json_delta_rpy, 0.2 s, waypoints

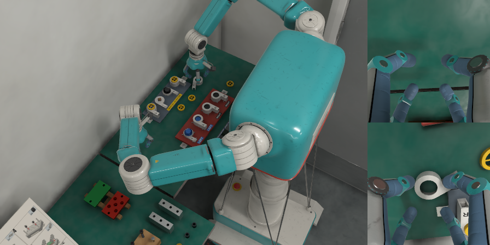R 445 -168 843, 0 1 -100, 84 54 0, 50, tips 0 -32 123, 32 0 123, 0 32 123, -32 0 123. L 464 262 866, 0 -1 -100, -80 -61 0, 46, tips 0 30 123, 30 0 123, 0 -30 123, -30 0 123. Base. Camera -232 948 2415, 32 -46 -83, -86 -50 -6

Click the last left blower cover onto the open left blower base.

{"right": {"position": {"x": -0.7, "y": 0.1, "z": -7.4}, "rotation": {"roll": 0.0, "pitch": 0.1, "yaw": -0.7}, "thumb": {"thumb_x": 0.0, "thumb_y": -0.2, "thumb_z": 0.1}, "index": {"index_x": -0.3, "index_y": 0.0, "index_z": 0.1}, "middle": {"middle_x": 0.0, "middle_y": -0.1, "middle_z": 0.1}, "ring": {"ring_x": -0.3, "ring_y": 0.0, "ring_z": 0.1}}, "left": {"position": {"x": -0.1, "y": -0.4, "z": -0.1}, "rotation": {"roll": 0.0, "pitch": 0.0, "yaw": -0.1}, "grip": 0.37, "thumb": {"thumb_x": 0.0, "thumb_y": 0.1, "thumb_z": 0.0}, "index": {"index_x": 0.3, "index_y": 0.0, "index_z": 0.1}, "middle": {"middle_x": 0.0, "middle_y": 0.4, "middle_z": 0.1}, "ring": {"ring_x": 0.8, "ring_y": 0.0, "ring_z": 0.2}}}
